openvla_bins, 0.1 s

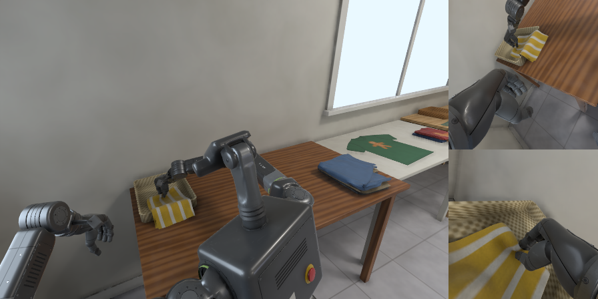R -317 227 1162, -10 86 50, -83 -35 44, 0, tips 16 32 123, 21 47 124, 4 46 125, -13 47 121, -28 49 109. L -366 287 689, 5 91 42, -11 42 -90, 34, tips 15 -22 124, 21 -71 125, 4 -71 125, -13 -72 122, -27 -74 109. Base. Camera 701, -5 -91 -41

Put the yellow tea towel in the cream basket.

128 128 128 127 129 126 0 126 115 136 130 142 134 127 140 131 127 136 129 126 134 129 128 128 128 128 128 128 91 128 128 128 128 128 128 128 128 128 128 128 128 128 128 128 128 128 128
